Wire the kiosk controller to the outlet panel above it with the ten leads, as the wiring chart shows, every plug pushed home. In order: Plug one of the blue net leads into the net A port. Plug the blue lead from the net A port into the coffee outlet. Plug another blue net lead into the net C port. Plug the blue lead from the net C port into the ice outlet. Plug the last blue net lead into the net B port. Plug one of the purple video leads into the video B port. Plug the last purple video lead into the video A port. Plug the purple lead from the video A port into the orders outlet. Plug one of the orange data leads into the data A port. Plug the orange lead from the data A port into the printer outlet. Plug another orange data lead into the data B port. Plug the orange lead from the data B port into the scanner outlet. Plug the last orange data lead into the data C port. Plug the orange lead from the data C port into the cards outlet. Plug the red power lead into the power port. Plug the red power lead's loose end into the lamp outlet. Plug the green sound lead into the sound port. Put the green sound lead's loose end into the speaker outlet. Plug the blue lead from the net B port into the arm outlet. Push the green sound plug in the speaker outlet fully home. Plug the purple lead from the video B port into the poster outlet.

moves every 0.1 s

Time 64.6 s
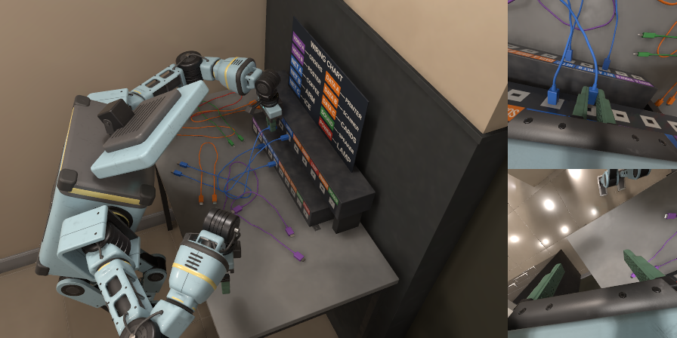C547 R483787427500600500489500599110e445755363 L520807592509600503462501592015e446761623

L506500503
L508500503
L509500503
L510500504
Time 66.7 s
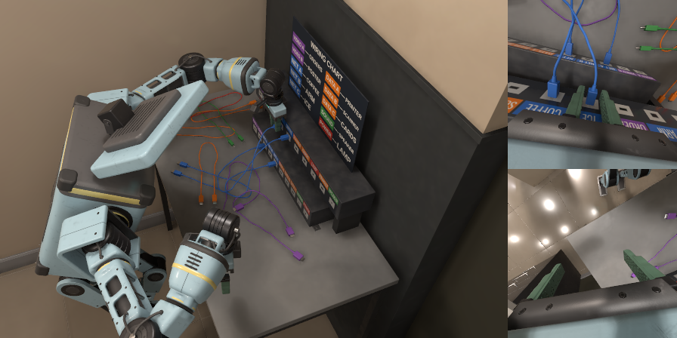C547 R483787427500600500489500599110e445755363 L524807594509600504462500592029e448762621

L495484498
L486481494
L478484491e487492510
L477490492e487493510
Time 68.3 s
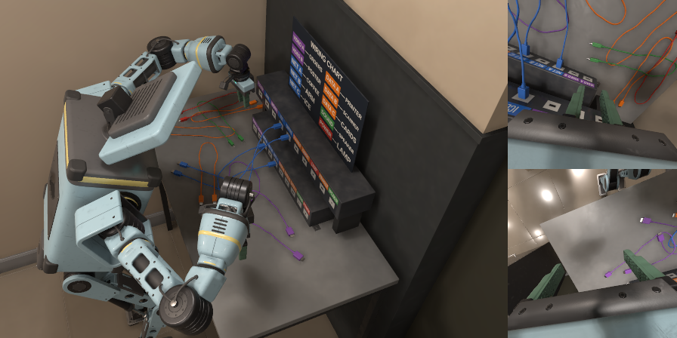C547 R491787456500600500470500595110e464755383 L490799621508600505445500584029e418758641

B498517548
B499511533
B500505515
hold
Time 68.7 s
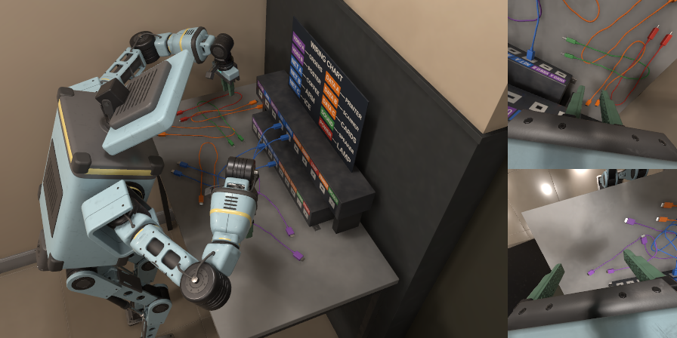C547 R493787469500600500462500593110e475755397 L479799634508600506438500579029e401758649

hold
hold
hold
hold
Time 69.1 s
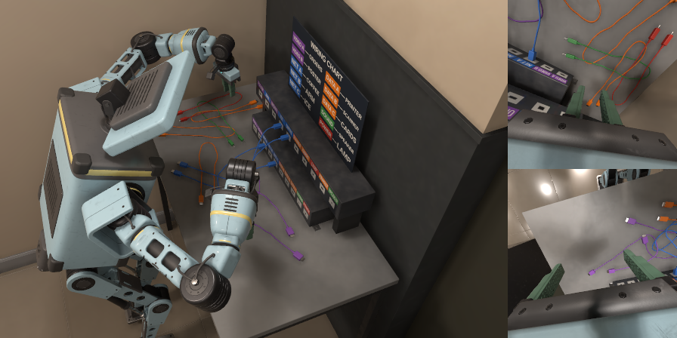C547 R494787468500600500462500593110e474755397 L479799633507600506439500579029e402758649

hold
hold
R494504512500494499460
R487508526501486498460
R482512537502479497460
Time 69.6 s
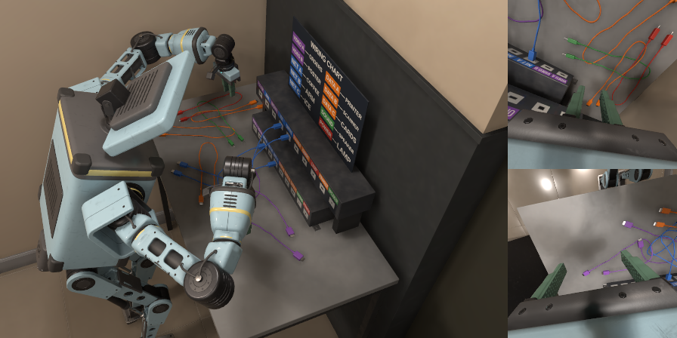C547 R491788474501600501453500588094e477754400 L479799633507600506438500579029e402758649

R480514544502474497460
R478516547503472497460e524494535
R477516548504471497464e523495537
R476516548504471497500e523497540
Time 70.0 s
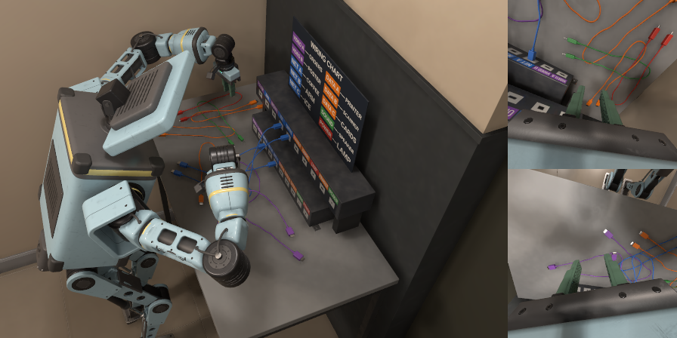C547 R482795494504600506422500562036e487752414 L479799634507600506438500579029e402758649

R476516548504470497500e522499544
R476516548505471498500
R475517548505471499500
R475515548505471499500
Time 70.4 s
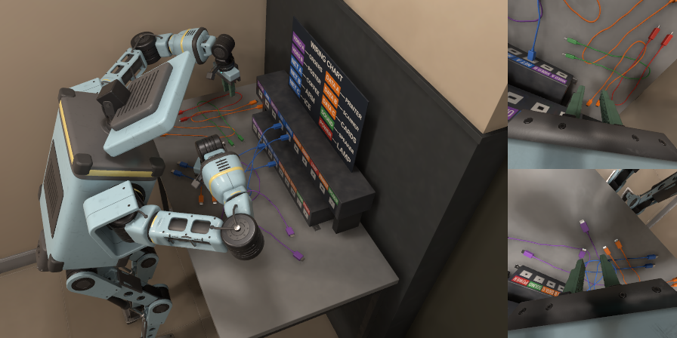C547 R471802514503599514403500522029e496753435 L479799634507600506438500579029e402758649

R475516548505471499500
R475516548505471500500e507510549
R475516548505470501500
R475516548505470501500
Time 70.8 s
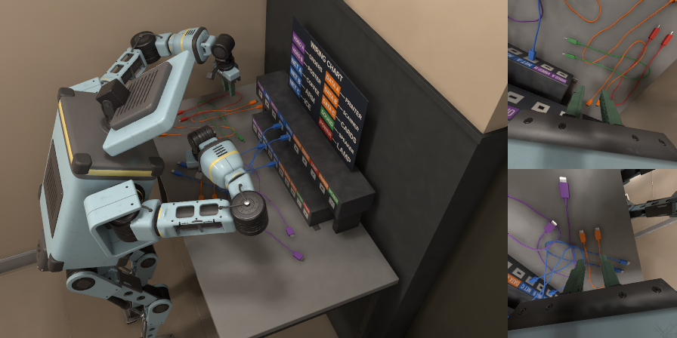C547 R459809535495598520402500478029e500758456 L479798634508600506438500579029e402758649

R475517548505471501500
R475516547505471502500
R475517547504471502500e491517547
R475517547504471502500e487516547
